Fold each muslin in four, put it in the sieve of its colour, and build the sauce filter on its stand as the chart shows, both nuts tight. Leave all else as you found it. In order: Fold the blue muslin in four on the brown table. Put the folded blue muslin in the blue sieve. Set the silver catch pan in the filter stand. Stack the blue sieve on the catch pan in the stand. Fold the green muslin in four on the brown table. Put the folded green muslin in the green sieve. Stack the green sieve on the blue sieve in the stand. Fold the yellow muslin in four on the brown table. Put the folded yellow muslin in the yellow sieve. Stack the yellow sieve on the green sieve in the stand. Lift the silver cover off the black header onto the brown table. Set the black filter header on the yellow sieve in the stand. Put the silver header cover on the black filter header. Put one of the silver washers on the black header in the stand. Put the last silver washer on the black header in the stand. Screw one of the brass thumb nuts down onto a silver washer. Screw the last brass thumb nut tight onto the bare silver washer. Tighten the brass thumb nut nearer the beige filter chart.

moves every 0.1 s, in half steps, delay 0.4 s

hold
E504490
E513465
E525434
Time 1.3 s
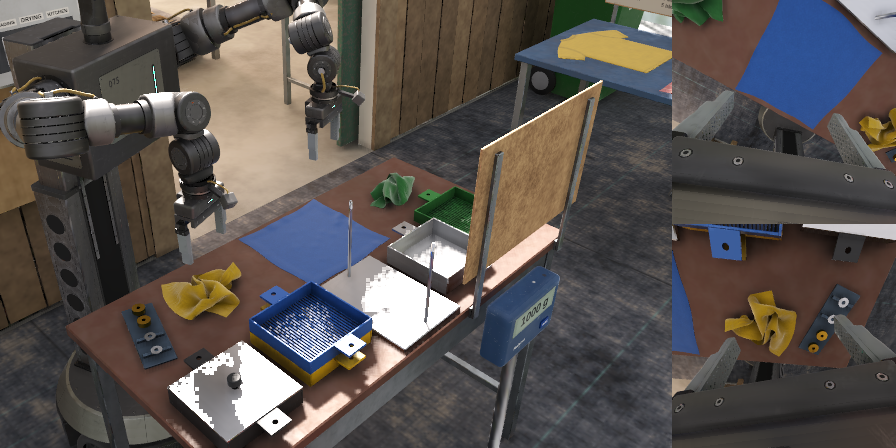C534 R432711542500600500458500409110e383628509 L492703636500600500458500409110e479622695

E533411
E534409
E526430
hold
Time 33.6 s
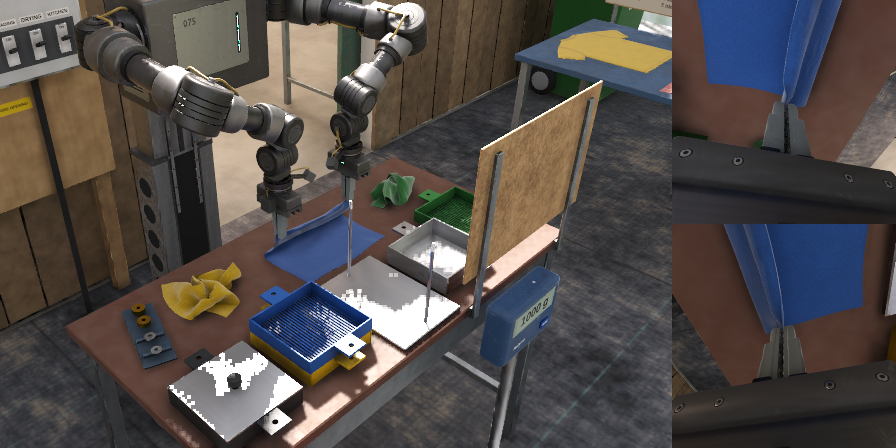C534 R466745600500600500571500430003e434642562 L508745644500600500428500570003e544642681

R526524475 L526524475e492510486
R524528476 L524528476e490514484
R521532479 L521532479e490522487
R520534480 L520532480
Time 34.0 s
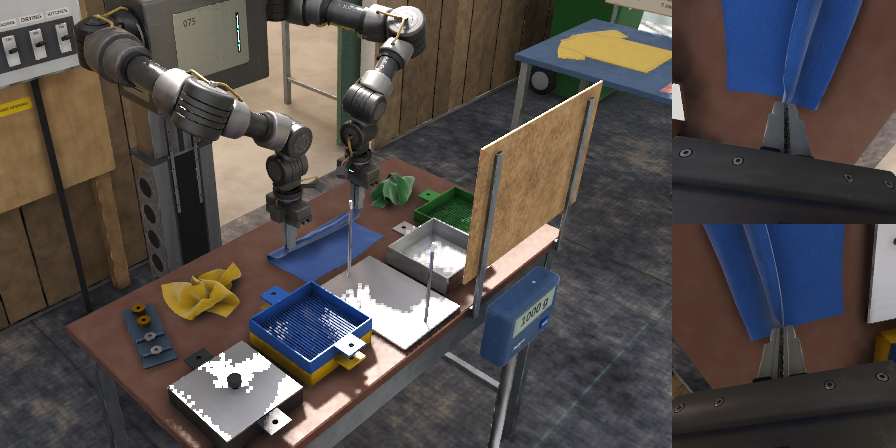C534 R472748595500600500571500430003e434644562 L514748639500600500428500570003e543644680

R517534483 L517534483
R511530486 L514530489
R509522492 L509522492
R503512497 L504512496
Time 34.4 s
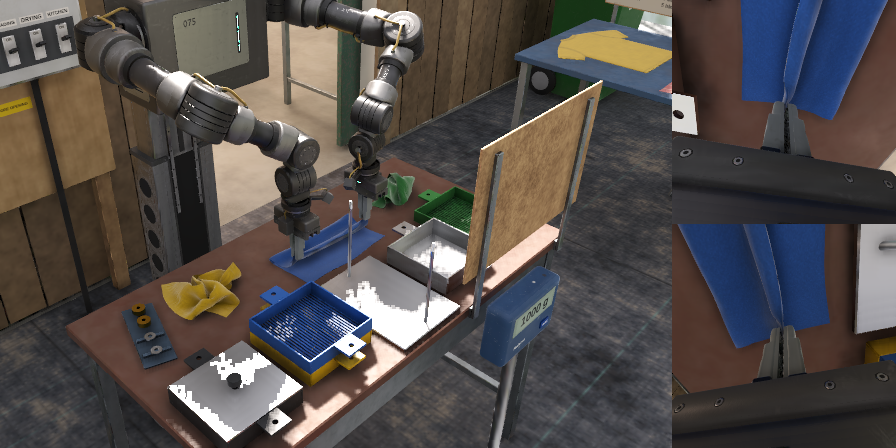C534 R477753590500600500571500430003e436647564 L519753634500600500428500570003e541647677

hold
R500500500
L499500501
hold
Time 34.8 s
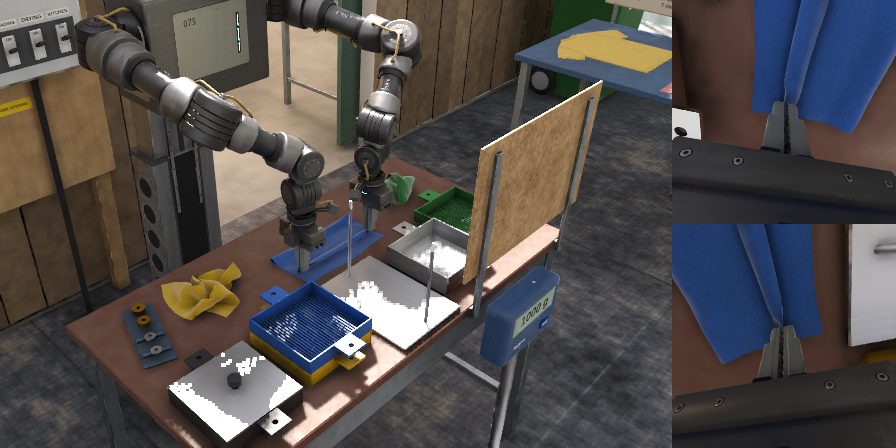C534 R480759587500600500571500430003e437651567 L522759631500600500428500570003e539651676

hold
R500496500501500501532 L500496500500500500532
R500492500501498501535 L500492500501500501534
R501484499 L500486500
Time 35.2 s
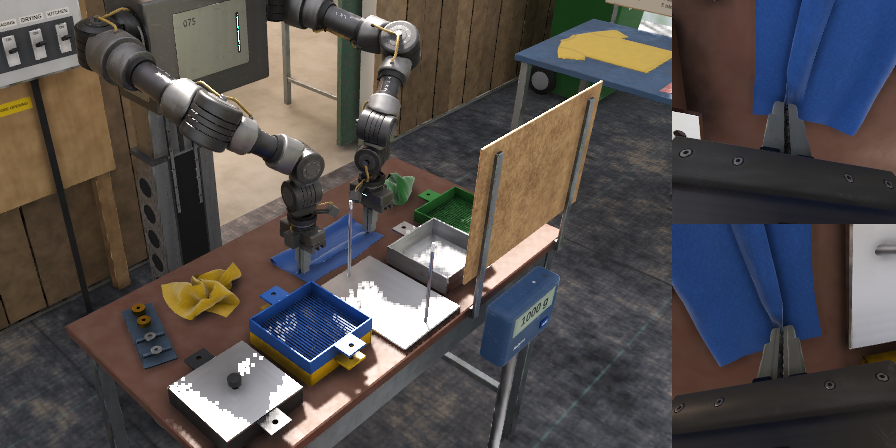C534 R480760587500600499571500430003e437652567 L522760631500600500428500570003e539652676

R500480497500500500521 L500482500500500500535
R500476497 L499478499
R499474499 L499474499500500500509
R499470499 L501470499
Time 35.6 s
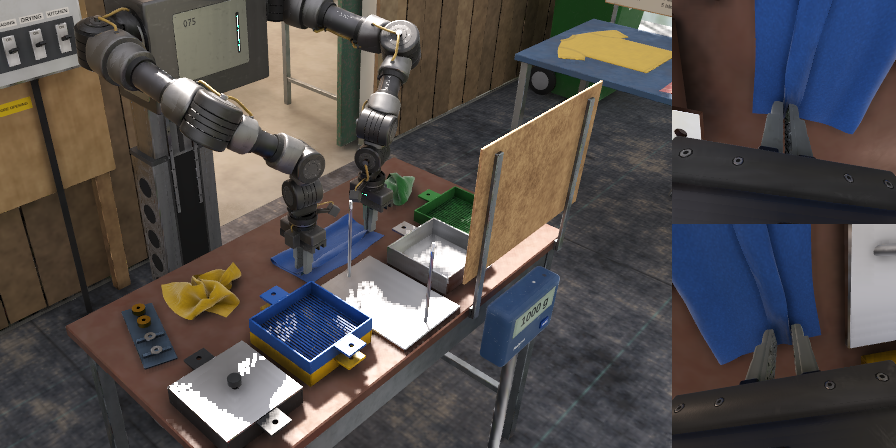C534 R480759587499600500572501431026e437652567 L522759631500600500428500570012e539651676

R499468499500500500504 L504468499
R499472499 L501472499
R500478500 L500478500
hold
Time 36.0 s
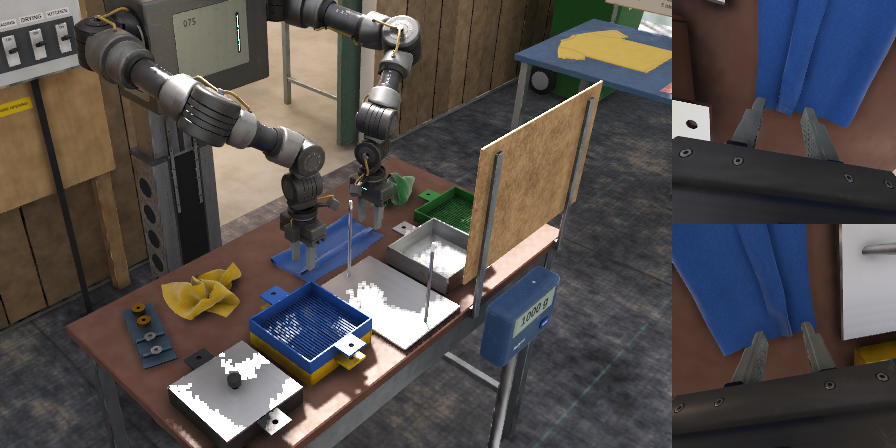C534 R480754587499600500572500430040e436648565 L522755631500600500428500570043e540649676

R500496500 L501494499
hold
hold
R504506501500500500504 L496506493500502500505
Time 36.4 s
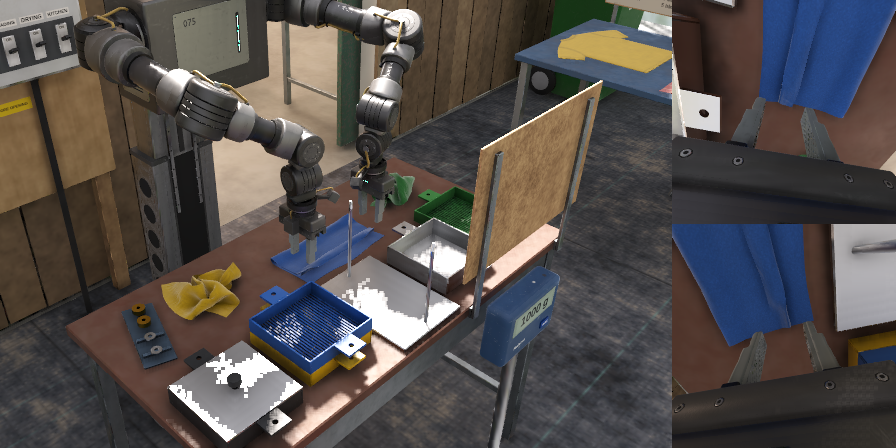C534 R480749586499600500572500430044e436645564 L522749631500600500428500569043e541645677

R508512503500500500511 L492512486500502500513
R513520504 L488520479
R514524503501500499509 L486522474500500500520
R514526503 L485524476
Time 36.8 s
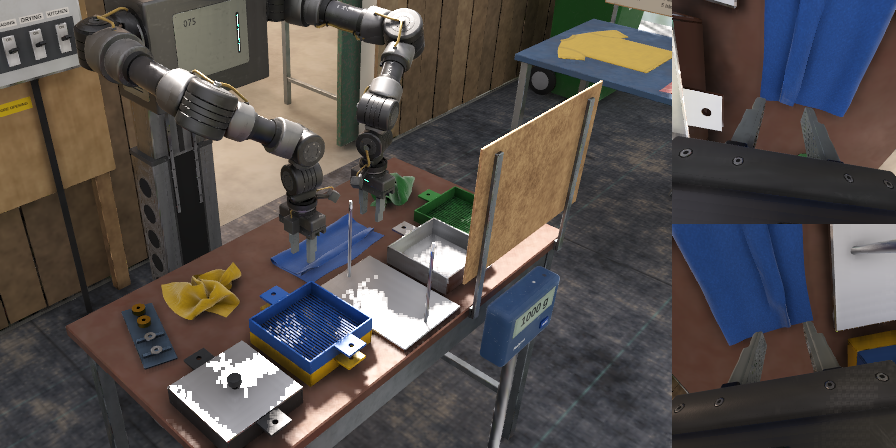C534 R480749586499600500572500430044e436644564 L522749631500600500428500570043e541644677

R513524504499500499503e510514516 L486524480500500500523
R507522504499500499500e511512514 L490522487
R504520501 L496522493
R500520500 L499520499
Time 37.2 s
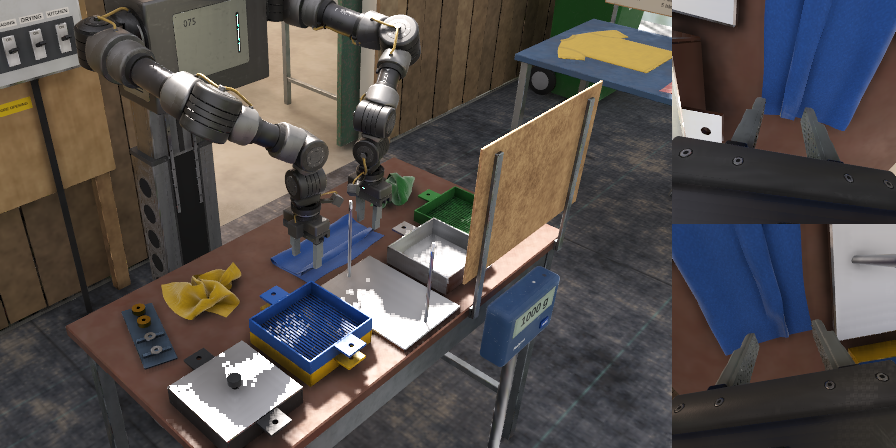C534 R482753587500600501572501430063e437647566 L520753626500600500429500570049e538647673

R500518500 L499518499
R500518500 L499516499
R500516500 L499516499
R500512500 L500512500e496502496
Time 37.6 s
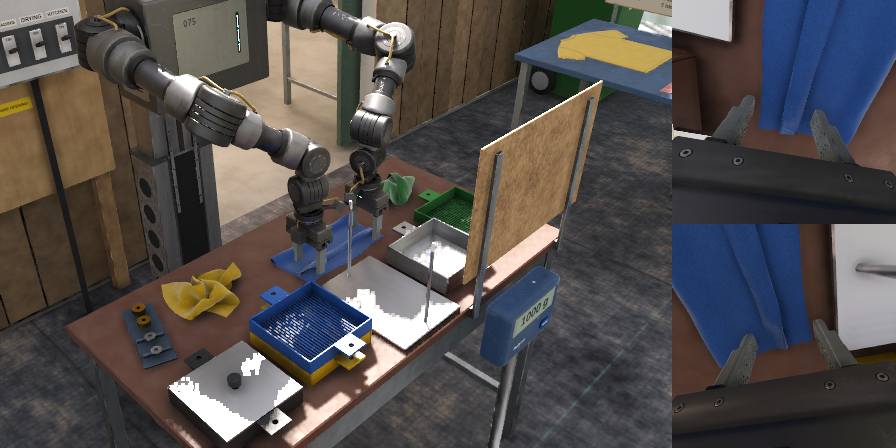C534 R484758587500600500572500430066e439650568 L518758624500600500429499570066e536651670

R500508500 L500508500
hold
hold
hold
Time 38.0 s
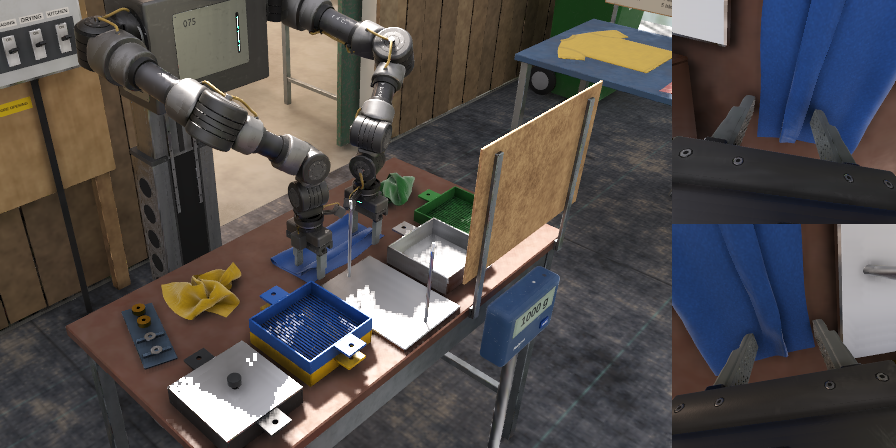C534 R484761587500600500572500430066e439653569 L518761624500600500429500570066e535654669

R503498497500500500493 L503500497500500500493
R507498493500500500486 L506500494499500499486
R509500492 L509500492
R509500492500500500491 L509500492500500500488
R509500492 L509500492
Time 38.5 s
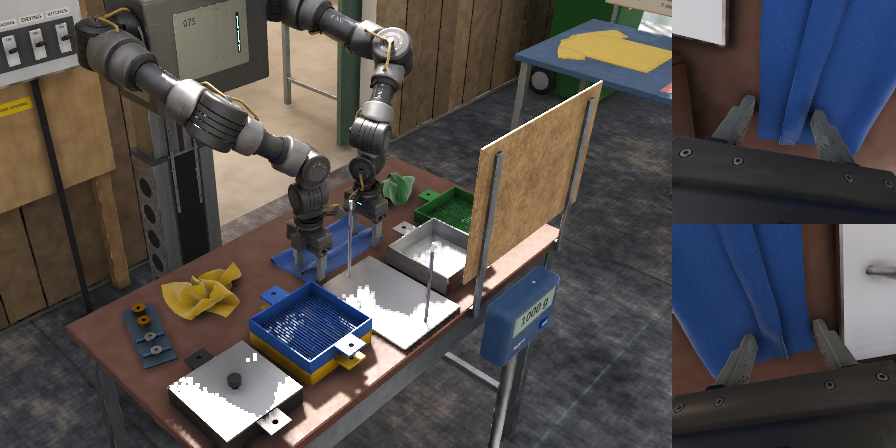C534 R484762587500600500572500430066e439654570 L518762624500600500429500570066e534654669

R509500492500500500493 L509500492500500500493
R509500492 L510500493
R509500492500500500493 L510500493500498500493
R509500492 L509500492
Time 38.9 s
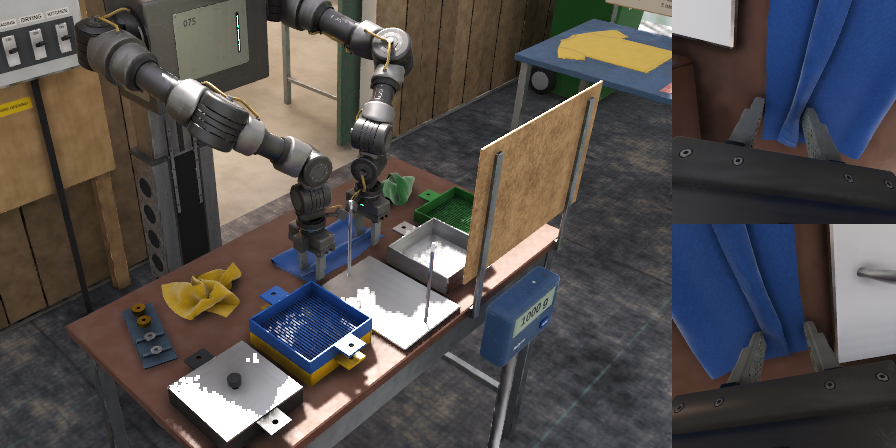C534 R485762586500600500572500430044e439654570 L520762622500600500429500570044e534654668

R509500492 L509500492
hold
hold
hold
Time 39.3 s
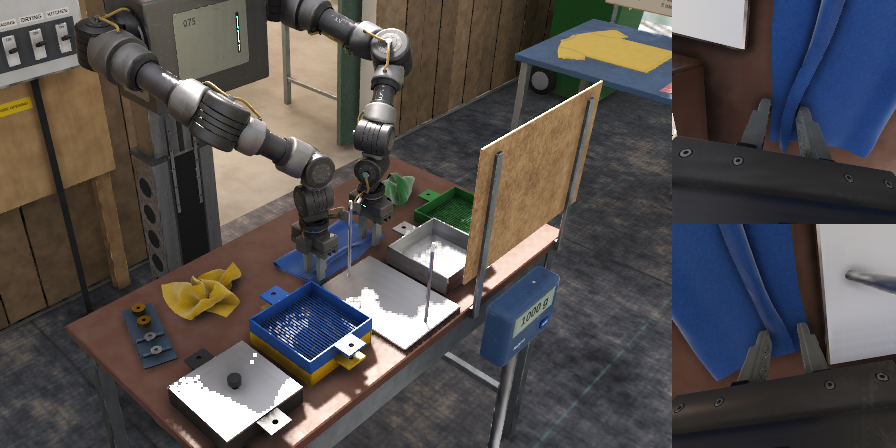C534 R487762584500600500572500430030e440654571 L521762621500600500428500570031e533654667

R500500497500500500497 L497498491499500499497
R500500497500500500496 L495498486
R500500494 L492498480
L492500480
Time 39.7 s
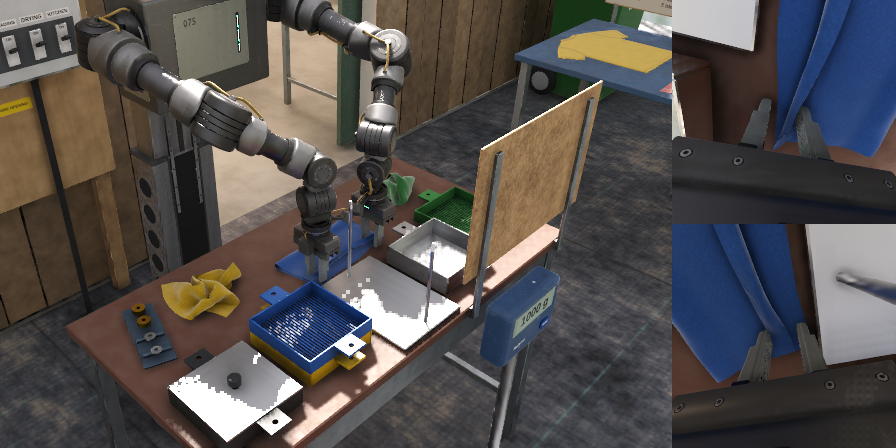C534 R488762583500600500572500430030e441654572 L522762620500600500428500570031e533654667

R500498494 L492500480
R500498497500500500496 L492500483500502500497
R501500496 L489498483
R500500497 L490498484
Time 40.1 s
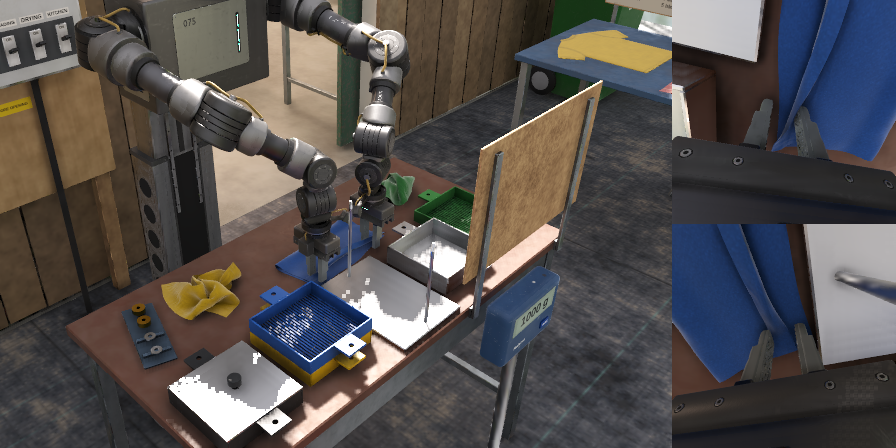C534 R488762583500600500572500430026e441654572 L521762617500600500428501570028e531654665

R500500497 L490500484
R500500494500500500497 L490500484
L489500483
R500500494 L489500483
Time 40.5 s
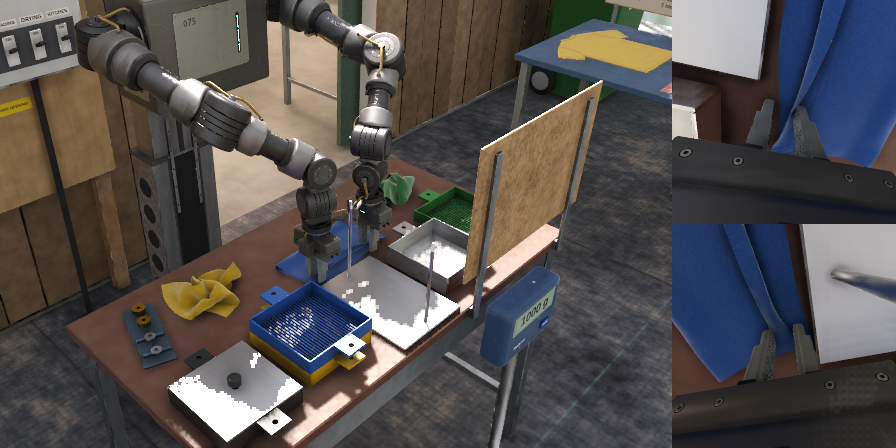C534 R488762582500600500572500430022e440654572 L520761613500600500429501570025e529655662

L487500484
R500498494500500500497 L489500486
L487500484
R499500496 L487500484
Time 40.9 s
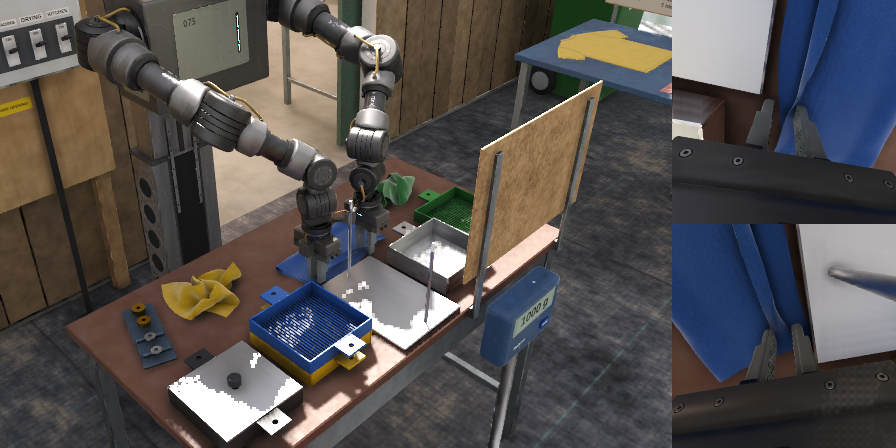C534 R488762581500600500572500430019e440654572 L518761610500600500429501570025e526655659

R499500496 L487500484
L487500487
L490500490
R500500500
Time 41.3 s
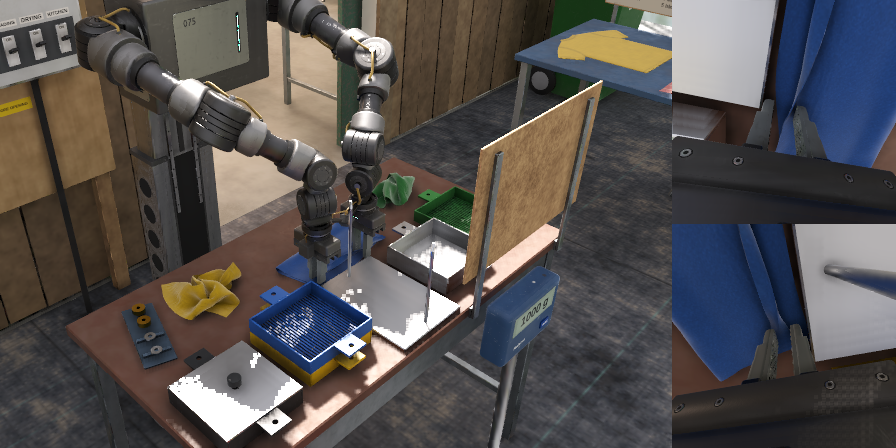C534 R488761580500600500572500430016e440654572 L515762607500600500429501570025e523656657

hold
hold
hold
R500494500
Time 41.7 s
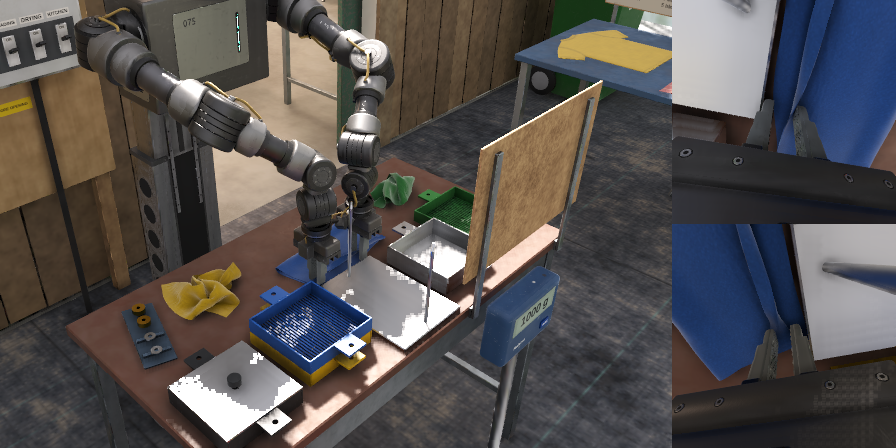C534 R488762579500600500572500430016e440654571 L513762604500600500429501570025e521657654

R500488500500500500507
R499480499
R496472499499502501511
R489462500499512501500
R480456500500524500505
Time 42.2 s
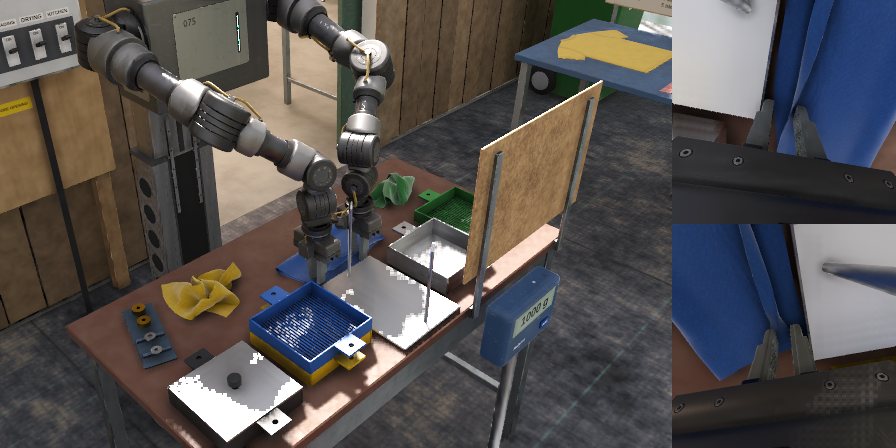C534 R488761579500600500572500430016e440654571 L513762605500600500429501570025e521657654

R463450502500532500500e467462457
R452448505500536500504e460460453
R446452511500538500500e460466456
R449464514499538499500
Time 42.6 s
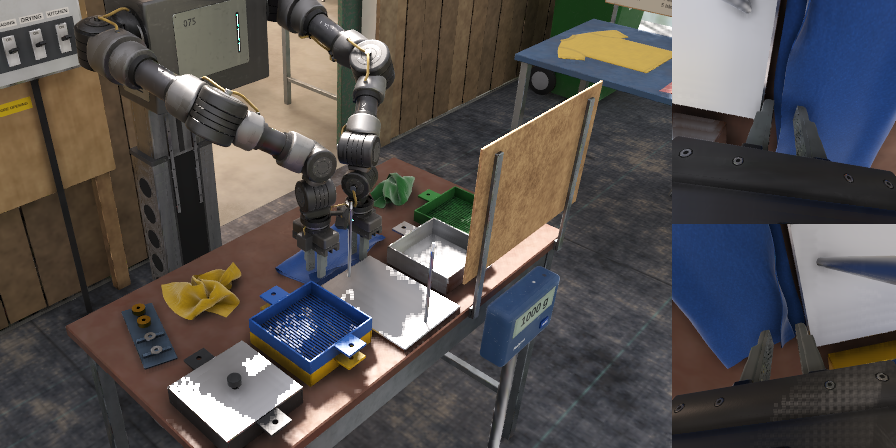C534 R487755579499600500568500427032e439650569 L513762605500600500429501570025e521657654

R456476518497536494500
R462484521496534490500
R464490521494534489500
R466492522493536490503
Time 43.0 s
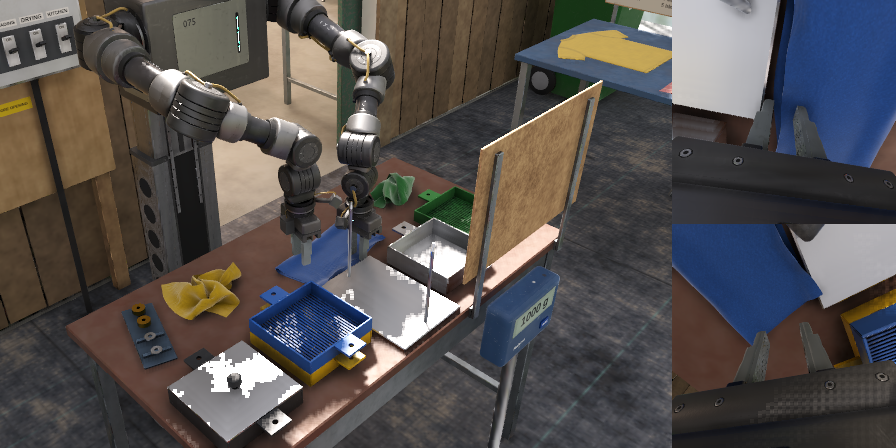C534 R478745581500600500548500412036e432643560 L513761604500600500429501570025e521657654

R466494525493536490500
R466496528493534490500
R471498525494528491500
R479500518496520493500
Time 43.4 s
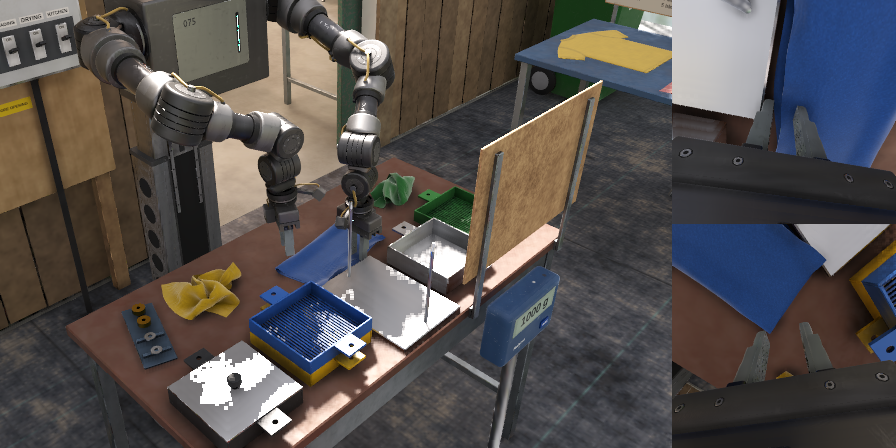C534 R470742585506600495526494404036e426643555 L513762604500600500429501570025e521657654

R490500510497510494500
R496500504499504499500
hold
hold
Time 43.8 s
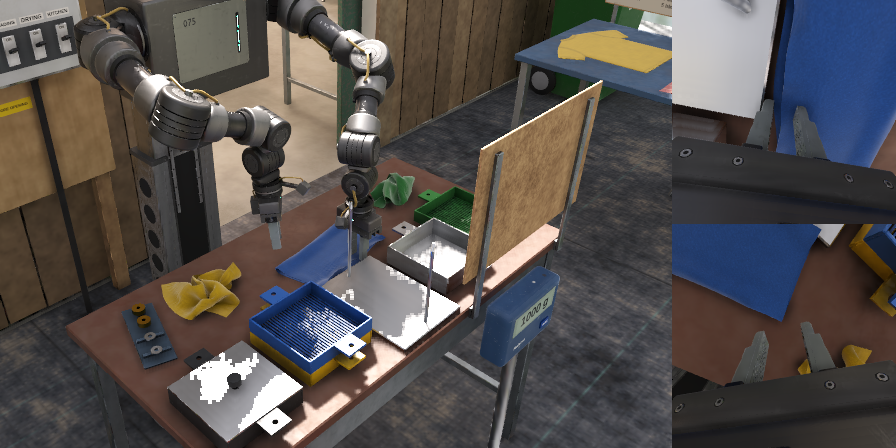C534 R464741589511599489504489401039e424644554 L513762605500600500429501570025e521657654

R503502509500504497500 L500488503500502500500
R505504520499508496496e518504516 L500476506500508500503
R510506530499514496500e527506522 L499470507500514500500
R514508531500516494500e528508526 L497472508501520501500
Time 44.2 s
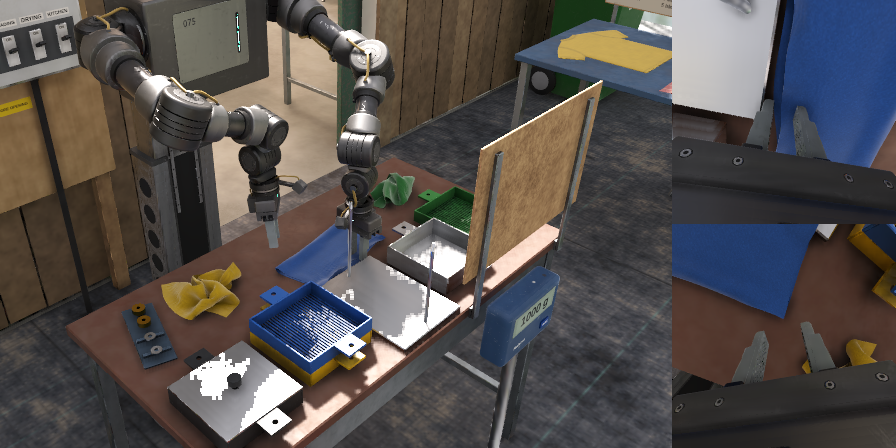C534 R463742590512599488501488401039e425645554 L513762605500600500429501570025e521657654

R517508528500516494500e522512520 L499478504501528501500
R514508523501514493500e515514516 L500488503501532501500e500476494
R513506519503512494500 L497494500500536500500
R513506516503512494500 L497494500500536500500
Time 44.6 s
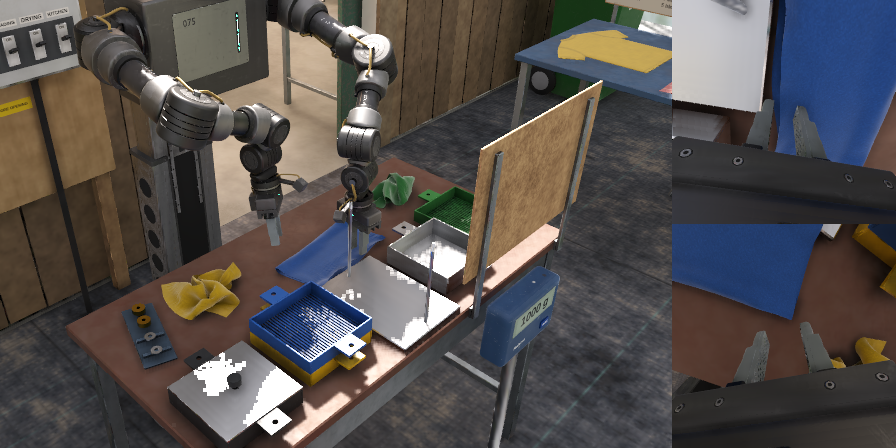C534 R465742594514598486494487401035e428646557 L513757605500600499433501575025e523654655

R514506514501512496500 L497494500500536500500
R513506516501512496500 L499496501500536500500
R511504514503512494500 L499496501500536500500
R510504513503512494500 L499496501500534500503
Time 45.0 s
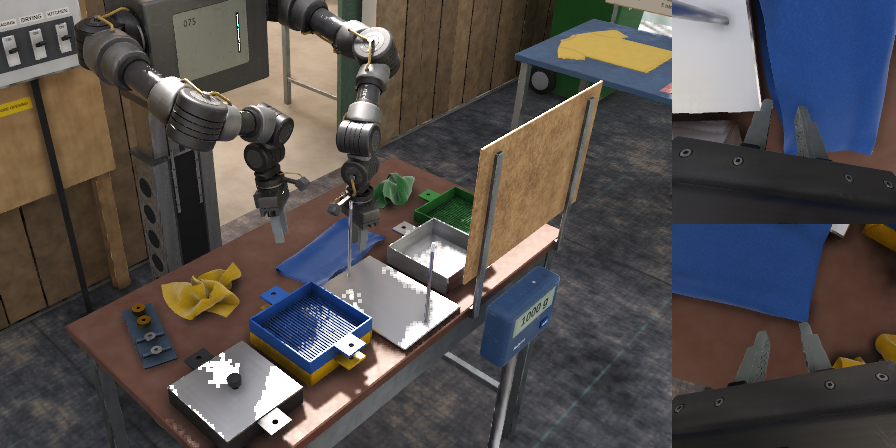C534 R467744598516598486484489402035e431648560 L513755606500600500452500588028e523649655

R510504510503512494500 L500496500500534500500
R510504510503512494497 L500498500500536500500
R510504510503512494497 L500498500500536500500
R510504510503512494500 L499498501500536500500e501500501
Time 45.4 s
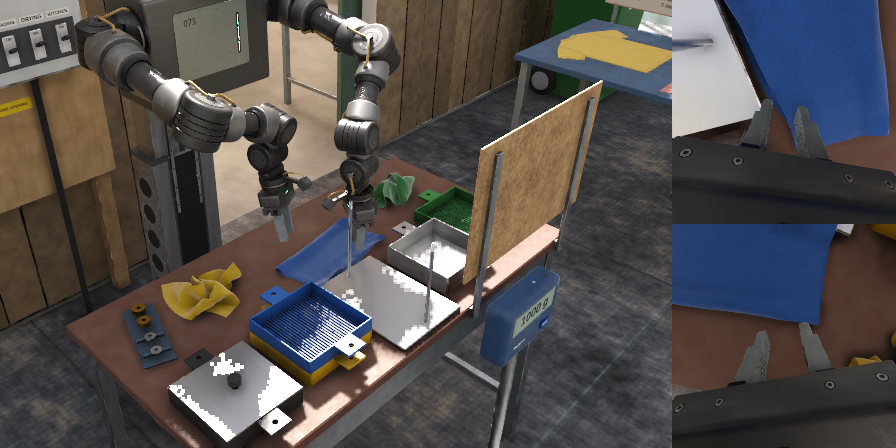C534 R470745601519597486475491404035e433650562 L513754606500600500475500597028e523647654

R511506511501512496500 L497498500500536500500
R511506511501512496500 L499498501500534500500e503504503
R511506514503512494500 L500498500500534500500
R511506514503512494500 L500500500500534500500
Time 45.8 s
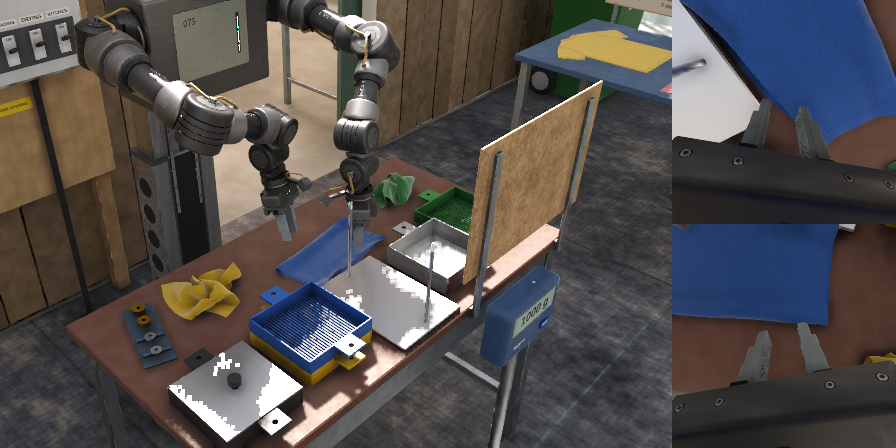C534 R472746603521597486467494406032e433652563 L513754606500600500499500600031e522645653

R515506516503510494500e497532508 L499500499500536500500e500500497
R517508514503510494500e489554508 L499500499500536500500
R517510517503512497500e484568513 L499500499500534500500e504504501
R518512519503512497500e491562520 L497500497500530500500
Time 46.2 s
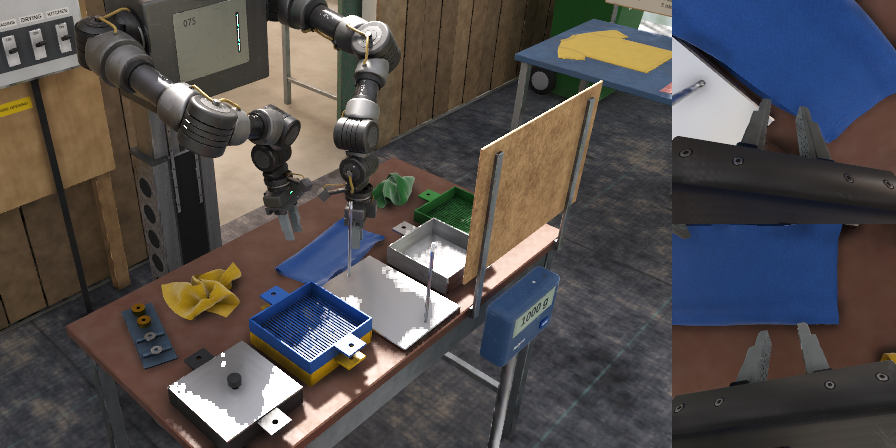C534 R474747606523596486459497409032e435654565 L512753606500600500523500597031e523645653

R525516523501512499500e507544530 L492502489500522500500
R534520526501510501500e524518536 L487504481500516500500
R539522526501510504500e535500541 L483508474500514500500
R537526523503508503500e529500539 L485512473500514500500e476524484
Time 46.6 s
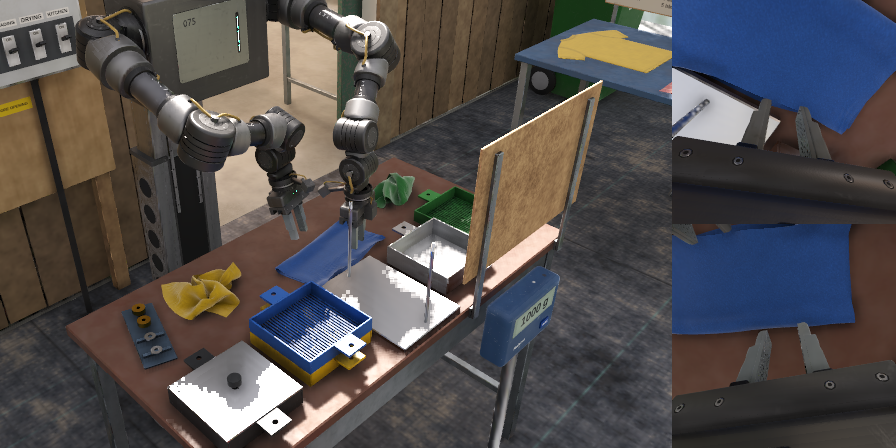C534 R477749609524596486452500412032e433663567 L512753606500600500545500589031e522645653

R525526514501506501500 L488516479500510500500e480528491
R513526507500504500500 L493520490500506500500
R504520501 L496518496
R501514501 L499516499
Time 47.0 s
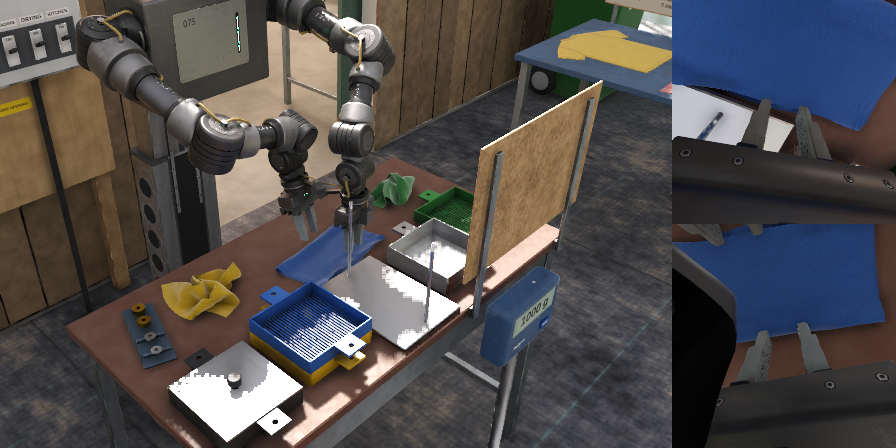C534 R484753614522597486446500416032e437668574 L510755602500600500556500583031e519646650

R500508500 L500510500
hold
L500500500
hold
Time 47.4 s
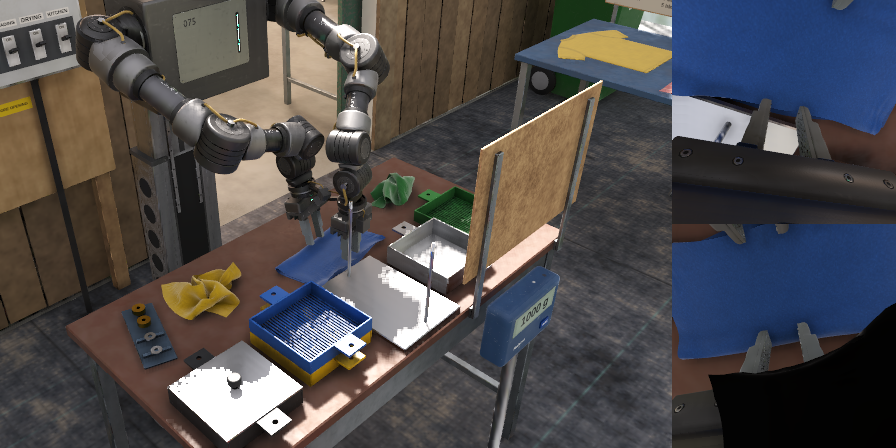C534 R487758615521597485444500417032e439670578 L508758600500600500559500581031e516651649

hold
R499504501 L499504501
R499510501 L499510501499500499500
R499514501 L499514501
R500512500501502501500 L499512501
R500508500 L499508501
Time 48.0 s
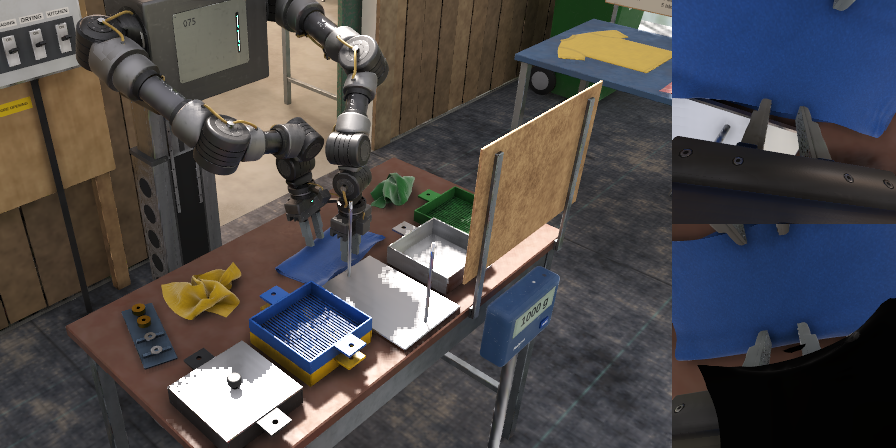C534 R487758615522597485444500417032e439671578 L508759600500600500559500581031e515652648

R500502500500500500500
hold
hold
R500500500
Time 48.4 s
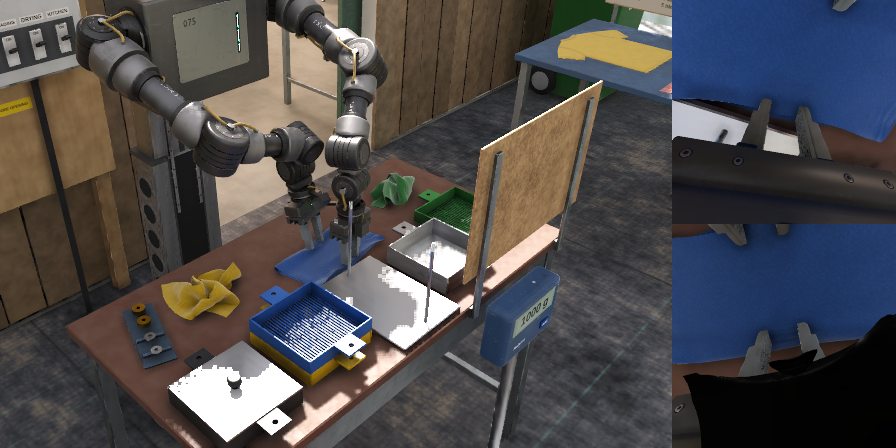C534 R486761615521597486443500418032e438672579 L508761600500600500559500581031e515653649

R500502500
L500502500
R500504500 L500504500
R501504499 L499506501
R501506499 L499506501
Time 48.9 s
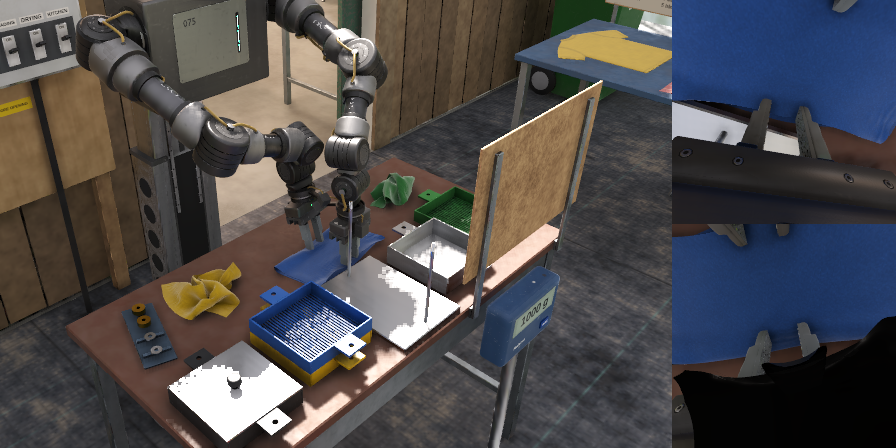C534 R486761615521597486444500417032e438673579 L508762600500600500559500581031e515654649

L499508501
R500506500500500500493 L500506500500500500495
hold
hold
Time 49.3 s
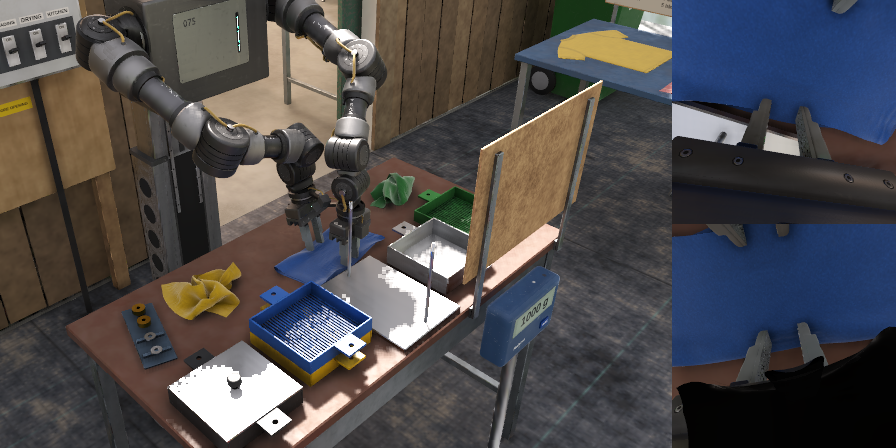C534 R487762615521597486444500417032e438673579 L508762600500600500559500581030e515654649

R500504500
R500504500501500501493 L500506500500502500493
hold
R501506499
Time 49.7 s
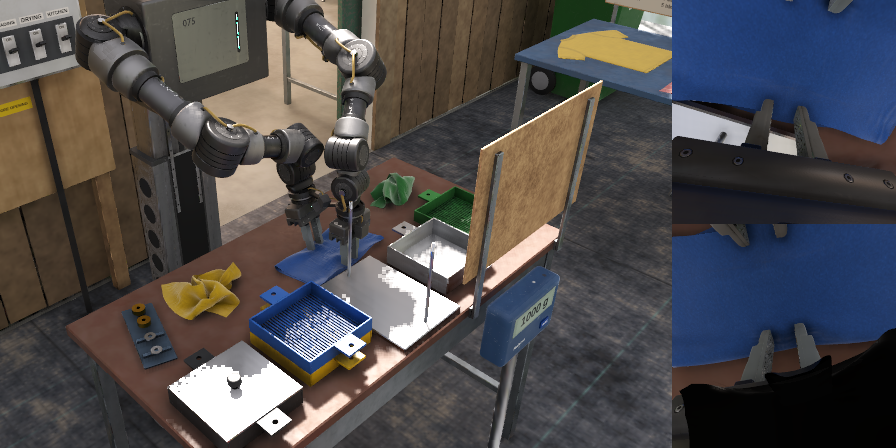C534 R487762615521597485444500417026e438673579 L508762600501600499559500581026e515654649

hold
R500504500500500500493 L500504500501500501493
hold
L500506500
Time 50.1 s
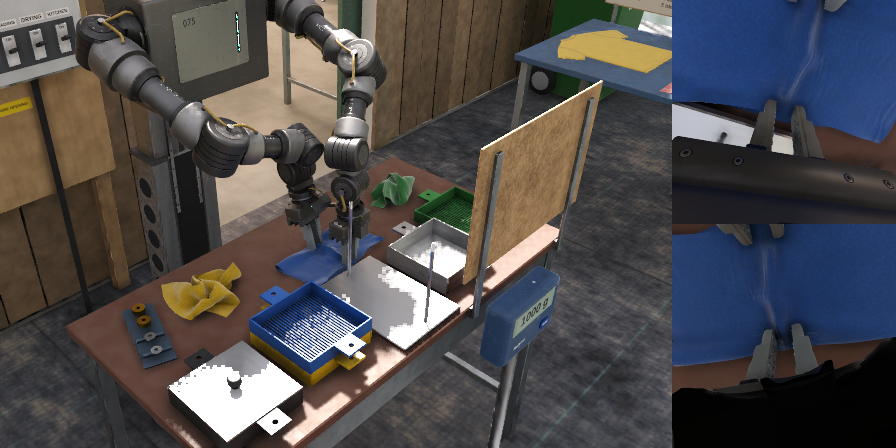C534 R487762615521597486444500417019e438673579 L508762600501600499559500580020e515654649

R500506500
R500506500500500500494 L500506500500500500494
R500506500500500500493 L500506500500500500494
L500506500500500500495
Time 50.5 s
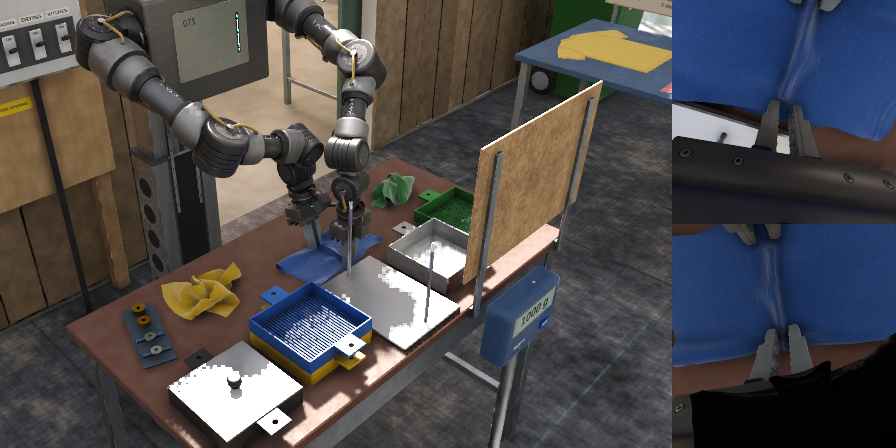C534 R487762615521597486444500417013e438673579 L508762600500600500559500581013e514654648

hold
hold
R500504500
hold
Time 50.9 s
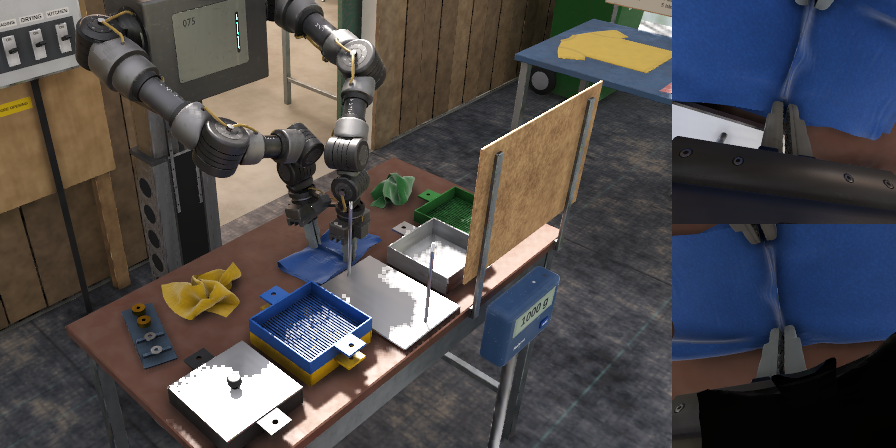C534 R487762615521597485444500417004e438673579 L508762600500600500559500581002e514654648

R501506499
hold
L500504500
R500504500
L500506500
R500506500
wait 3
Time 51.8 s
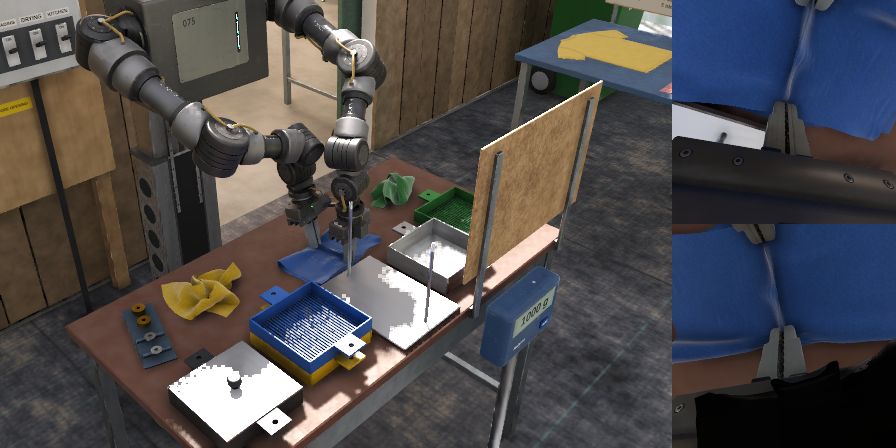C534 R487762615521597486444500417004e438673579 L508762600501600500559500581002e515654648

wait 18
L500508500
L500506500
hold
hold
hold
hold
hold
hold
hold
hold
hold
hold
hold
hold
hold
hold
hold
hold
R497502503 L497504503
R493500504 L493502507501500501500
R487500510 L487502510
R481500513 L483502514
R480500514 L480502517
R480500514 L480502517
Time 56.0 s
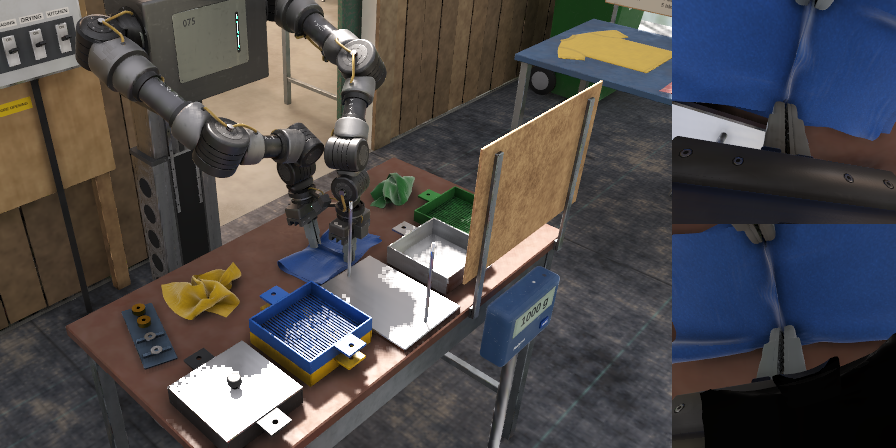C534 R487762615521597485444500417003e438673579 L508762600501600500559500581002e515654649

R480500514500502500500e490520501 L479502515
R479500515e482534504 L479502515
R483502511e480538505 L481502513
R486502508e483530505 L487502510
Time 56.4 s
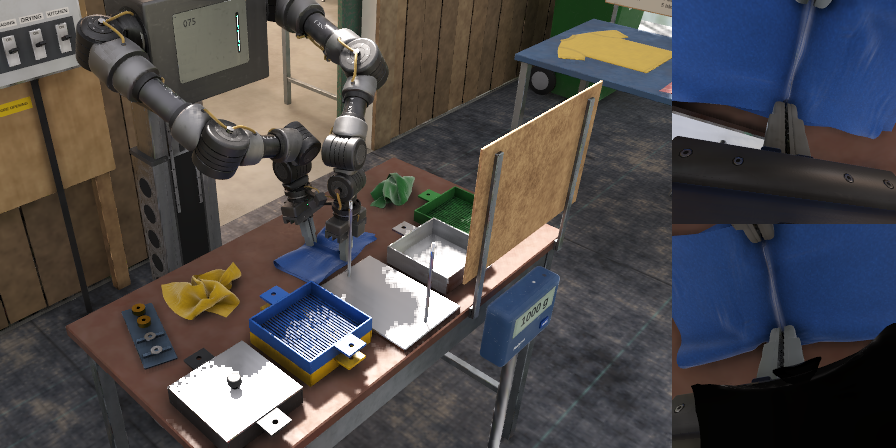C534 R484762617521597486444500417003e438674579 L505762603500600500559500581002e516654649

Re490518501 L491502506
R499500501 L497502503
hold
hold
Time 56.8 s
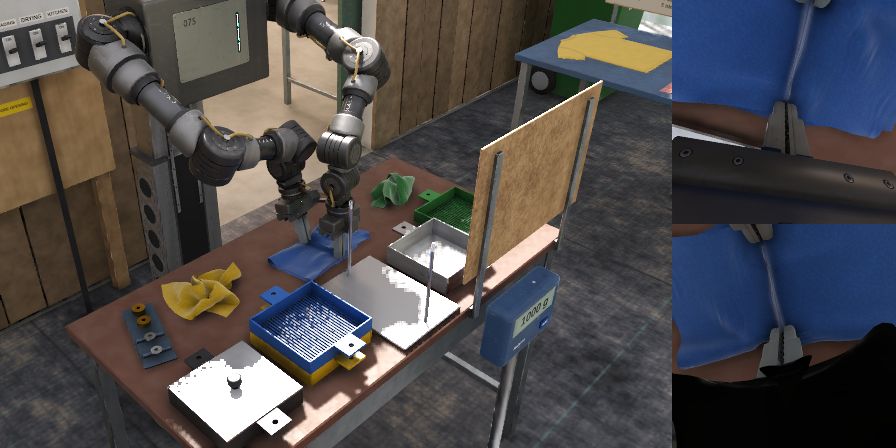C534 R480762620521597486443500418003e435679580 L501762605500600500559500581002e517654650

hold
L500500500500500500516
L500498500500500500530
L500496500501500501500
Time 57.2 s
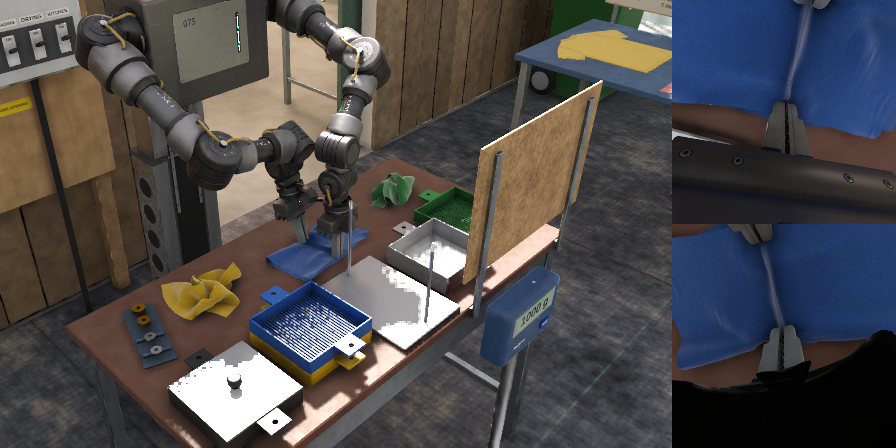C534 R479762621521597486443500418003e434682580 L500762606500600500559500581002e517654650

L500494500504500504518
L500492500504500507500
L501492499504500507500
L503494497506500509500
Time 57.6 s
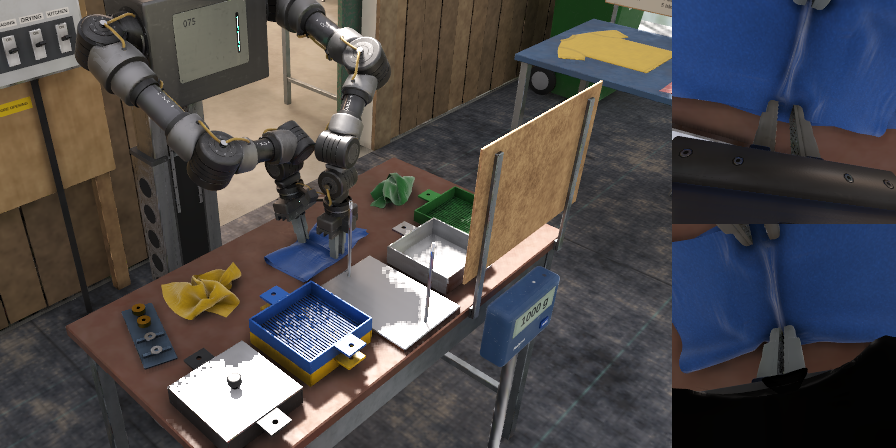C534 R479762621521597486443500418003e434681580 L500762606500600500559500581023e517654651

L504494496506500509504
L507496496507500507500
L509498494507500507500
L507498493506500506500
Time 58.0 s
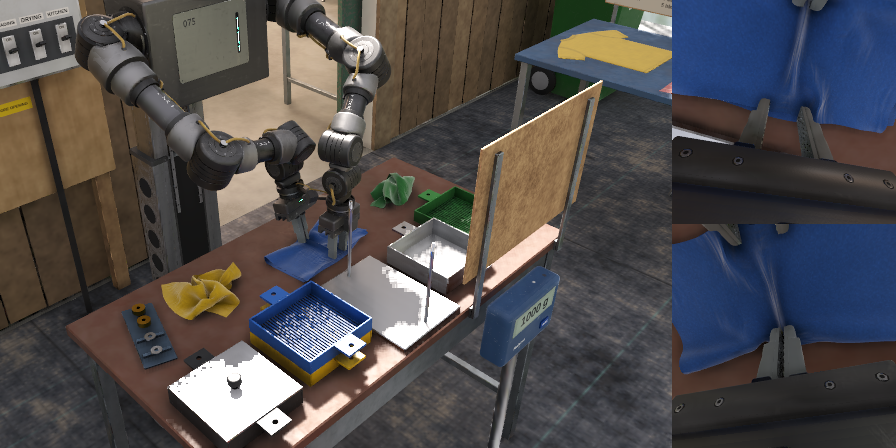C534 R479762621521597486443500418003e434681580 L500761606496600503559500581034e518653650

L506498494503500506500
L503500497
hold
hold
